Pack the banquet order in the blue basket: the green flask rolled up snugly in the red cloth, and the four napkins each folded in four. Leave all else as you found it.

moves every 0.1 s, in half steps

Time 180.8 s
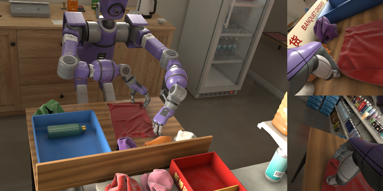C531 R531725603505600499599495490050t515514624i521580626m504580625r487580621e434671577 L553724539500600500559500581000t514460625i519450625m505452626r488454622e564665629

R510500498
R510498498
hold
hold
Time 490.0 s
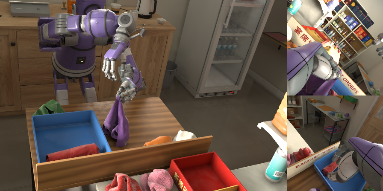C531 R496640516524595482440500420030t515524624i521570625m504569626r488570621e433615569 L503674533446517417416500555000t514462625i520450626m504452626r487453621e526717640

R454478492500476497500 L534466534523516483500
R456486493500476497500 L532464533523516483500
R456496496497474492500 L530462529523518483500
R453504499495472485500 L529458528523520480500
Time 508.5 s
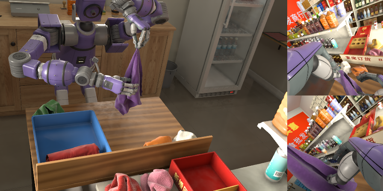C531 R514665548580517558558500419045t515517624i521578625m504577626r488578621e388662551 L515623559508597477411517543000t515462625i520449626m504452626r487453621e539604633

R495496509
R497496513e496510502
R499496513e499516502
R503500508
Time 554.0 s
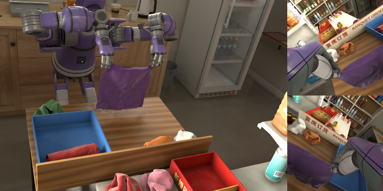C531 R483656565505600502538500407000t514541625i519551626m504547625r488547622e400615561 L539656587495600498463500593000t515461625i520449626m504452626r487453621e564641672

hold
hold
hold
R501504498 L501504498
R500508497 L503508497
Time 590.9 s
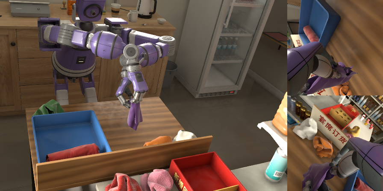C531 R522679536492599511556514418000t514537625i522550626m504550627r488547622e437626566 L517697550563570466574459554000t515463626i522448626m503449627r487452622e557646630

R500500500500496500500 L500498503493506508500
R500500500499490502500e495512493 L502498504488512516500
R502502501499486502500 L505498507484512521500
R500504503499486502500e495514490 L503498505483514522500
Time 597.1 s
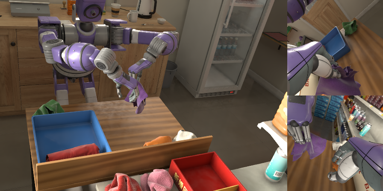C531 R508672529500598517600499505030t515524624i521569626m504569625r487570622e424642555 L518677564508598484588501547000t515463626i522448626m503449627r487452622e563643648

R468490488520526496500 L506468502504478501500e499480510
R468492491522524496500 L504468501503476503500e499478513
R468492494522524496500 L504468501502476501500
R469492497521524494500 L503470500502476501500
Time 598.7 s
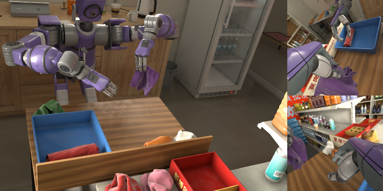C531 R490667534546569555578498437030t515524624i521569626m504569625r487570622e382650552 L521653565507600497531501595000t514463626i522448626m503449627r487452622e560631650

R493502518515520486500 L498476496500468503500
R491504519515520486500 L500474494502468504500e495492485
R490504521513520485500 L498474493500468506500e493492481
R493504520513520485500 L498478493500468506500e493496478
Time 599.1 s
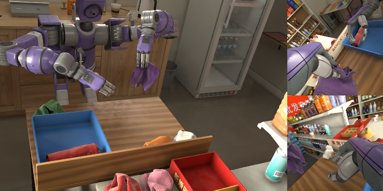C531 R489667538561558554567497426030t515524624i521569626m504569625r487570622e373652554 L520647564504600499509501600000t514463626i522448626m503448627r487452622e559628647

R493502523515520486500 L498476493500468503500e491494477
R495502524516520485500 L498476493502466504500
R496502523515520486500 L497476492500468506500
R497504524515518486500e474480512 L497478492499470504500
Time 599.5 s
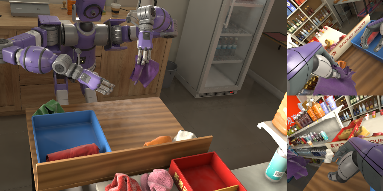C531 R488667542574546549556499417030t515524624i521569626m504569625r487570622e367651557 L520643562501600500485500599000t514463626i522448626m503448627r487452622e557626643

R498500517509512489500 L498486496500480503500
R501500508
hold
hold
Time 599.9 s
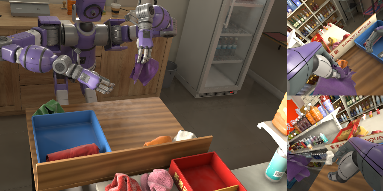C531 R488667544577542548553500415030t515524624i521569626m504569625r487570622e365649558 L520641562500600500479500598000t514463626i522448626m503448627r487452622e556624642

hold
hold
hold
hold
hold
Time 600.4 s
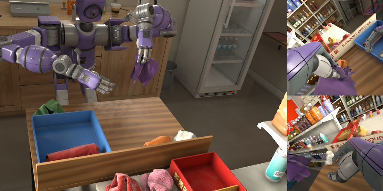C531 R488667544577542548553500415030t515524624i521569626m504569625r487570622e365649558 L520641562500600500479500598000t514463626i522448626m503448627r487452622e556624642

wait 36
R502498501t500501500i500498500r500499500
R512492513504504493500t500503500i500497499m500498500r500495500
R526486528507506482500t500506499i500496499m500499500
R534484537510508477500t500502500i500497500m500498500r500498500
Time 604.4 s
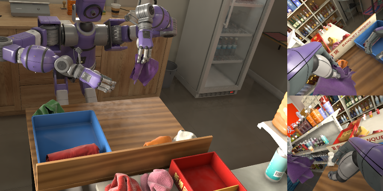C531 R491665547580537547551499414025t515527624i521566625m504568625r487566622e366650557 L519641562500600500479500598000t514463626i522449626m503448627r487452622e556624642

R532484536510508477500t500501500i500499500r500499500
R530484529510510477500t501507498i500497499m500497499
R529486528508510475500t500499500i500499500m500499500
R527492524508510475500t500504499i500497500m500499500
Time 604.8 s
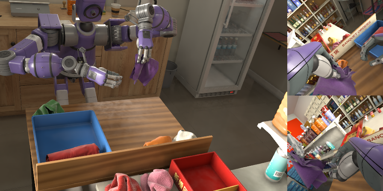C531 R498661554588520544545497411018t516531623i521564625m504566625r487565622e371667556 L519641562500600500479500598000t514463626i522449626m503448627r487452622e556624642

R527496518510508477500t499498501i500501501m500499501
R527498515507506482500t500502500i500499500m500499500
R525500514504504490500t501509498i500495498m500497499
R524500513t500499501i500501500m500499500
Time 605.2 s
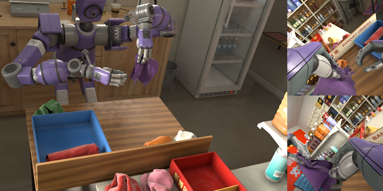C531 R503660557591507540541495409014t515533623i521562625m504564625r487565622e378682558 L520641562500600500479500598000t514463626i522449626m503448627r487452622e556624642

R525502511
R525500511
R523500510e524502497
R519502509t500499500
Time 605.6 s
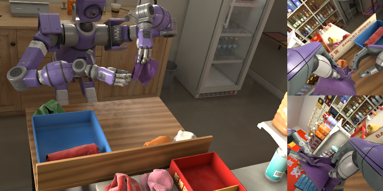C531 R508660559591506540541496409019t515530625i521564625m504564625r487565622e384684557 L520641562500600500479500598000t514463626i522449626m503448627r487452622e556624642

R519502509
R518506507
R516502506
R507502504
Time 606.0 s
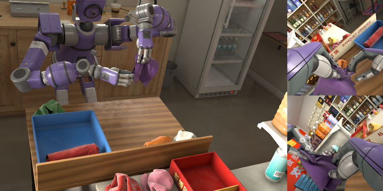C531 R512661560591506540541496409019t515530625i521564625m504564625r487565622e388685557 L520641562500600500479500598000t514463626i522449626m503448627r487452622e556624642

hold
L498500499
hold
hold
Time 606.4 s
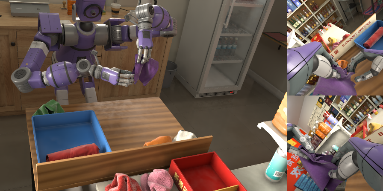C531 R512661561591506540541495409019t515530625i521564625m504564625r487565622e388685557 L519641562500600500479500598000t514463626i522449626m503448627r487452622e556624642

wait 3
R501500498t500504500i500497500m500497500r500496500
R503500497t500506500i500495500m500495500r500494500
R504500495i500495500m500495500r500494500
R504500495t500505500i500495500m500495500r500494500
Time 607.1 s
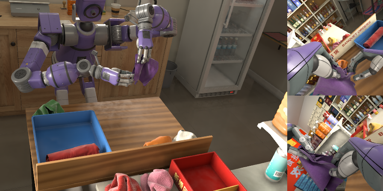C531 R512661560591506540541495409010t515535625i521560625m504560625r487560622e389685557 L519641562500600500479500598000t514463626i522449626m503448627r487452622e556624642

R502500494t500505500i500495500m500495500r500494500
R501500496t500505500i500495500m500495500r500494500
R501500496t500505500i500494500m500495500r500494499
Rt500506500i500494500m500494500r500494499
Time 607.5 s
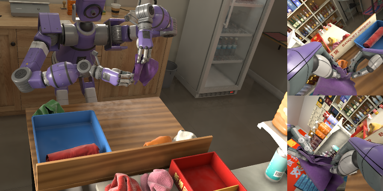C531 R513661559591506540541495409000t515540625i521554626m504554626r487552622e389685557 L519641562500600500479500598000t514463626i522449626m503448627r487452622e556624642

Rt500506500i500494499m500494500r500495500
Rt500507499i500493498m500494499
Rt501508497m500497498
Rt502517495i499489496m501494497
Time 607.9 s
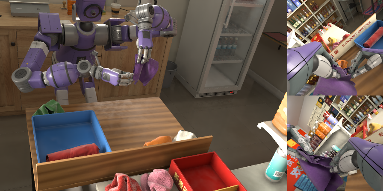C531 R513661559591506540541495409000t515540626i522552626m503550626r487548622e389685557 L519641562500600500479500598000t514463626i522449626m503448627r487452622e556624642

Rt502524491i498486494m501492496
Rt502524491i498486494
hold
hold
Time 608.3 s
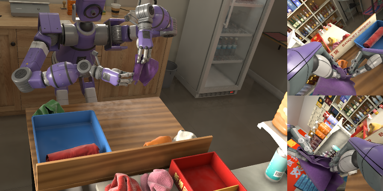C531 R513661559591506540541495409000t515543625i524549625m503551627r487547622e389685557 L519641562500600500479500598000t514463626i522449626m503448627r487452622e556624642

Rt502522492
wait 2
R494496498m501490496
R488490495
R482488493t503521492
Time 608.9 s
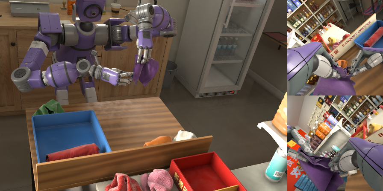C531 R512660559591506540541495409000t514544625i524548625m503551627r487547622e388684557 L519641562500600500479500598000t514463626i522449626m503448627r487452622e556624642

R482488493t503521492
R482490493
R485490495
R491492495
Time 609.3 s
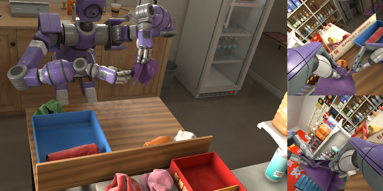C531 R508658557591506540540496409000t513544625i524547625m502551627r487547622e384682556 L519641562500600500479500598000t514463626i522449626m503448627r487452622e556624642

hold
R500500500
hold
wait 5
Lt503477492i498510496m501506496r500499500
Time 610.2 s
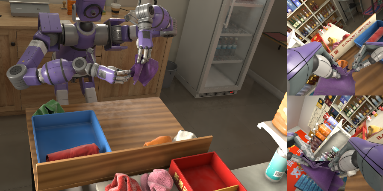C531 R508657557591506540541495409000t513544625i524547625m502551627r487547622e384681556 L519641562500600500479500598000t514463626i522449626m503448627r487452622e556624642

Lt502491496i498500499m501497498r500491501
Lt501506498i499488500m501488499r499484500
Lt501512498i499483500m500484500r500482500
Lt501514499i500483498m500487500
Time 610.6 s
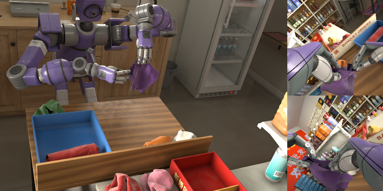C531 R508657557591506540541495409000t513544625i524547625m502551628r487547622e384681556 L519641562500600500479500598019t515470624i521436626m504435626r487435622e556624642

Lt500508500i500491499m500494500
Li500498500
hold
hold
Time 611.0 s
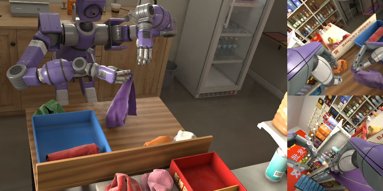C531 R508657557591506540541495409000t513544625i524547625m502551628r487547622e384681556 L519641562500600500479500598029t515475625i521431626m504432626r487432622e556624642

hold
hold
hold
hold
